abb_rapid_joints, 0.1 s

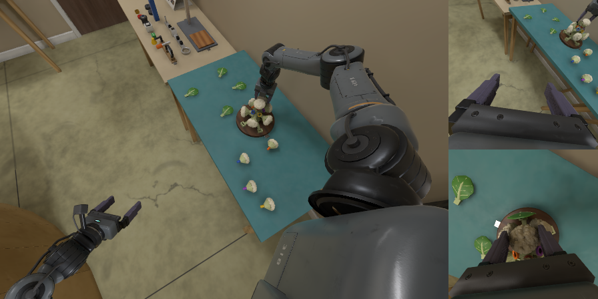R joints 33 73 -61 54 -56 -4 -28, 343 -728 131, 2 -14 -99, -99 -10 -1, 60. L joints 35 29 -40 87 -63 -12 -138, 538 41 257, 20 -72 -66, -94 -33 7, 94. Torso joints 628. Base. Camera 190 -52 918, 21 -36 -91, -87 -50 0
T_ROB_R: MoveAbsJ [33.1,73.0,-61.0,54.0,-55.9,-3.9,-28.1], vmax, fine, tool0;
T_ROB_R: g_MoveTo 60.4;
T_ROB_L: MoveAbsJ [35.5,28.8,-39.8,86.9,-62.6,-11.7,-137.9], vmax, fine, tool0;
T_ROB_L: g_MoveTo 94.0;
Set_torso [627.8];
Set_base [0.0,0.0,0.0];

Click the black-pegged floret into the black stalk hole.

T_ROB_R: MoveAbsJ [33.2,72.9,-61.0,53.9,-55.9,-3.9,-28.2], vmax, fine, tool0;
T_ROB_R: g_MoveTo 75.4;
T_ROB_L: MoveAbsJ [35.5,28.8,-39.9,86.8,-62.5,-11.7,-138.0], vmax, fine, tool0;
Set_base [0.0,-0.3,0.0];
